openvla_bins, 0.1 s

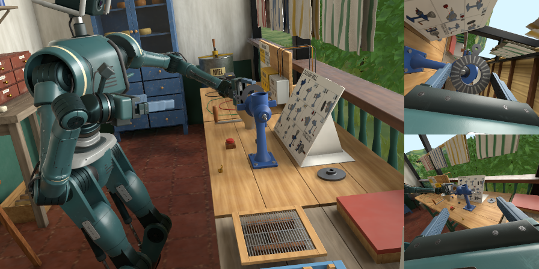R -116 -81 892, 77 -16 62, 64 18 -74, 110. L 198 -152 1418, 46 23 -86, -12 -94 -31, 89. Base. Camera 560, -11 -94 -33

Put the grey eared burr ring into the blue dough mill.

128 128 128 128 128 128 255 128 131 128 128 128 128 183 128 128 128
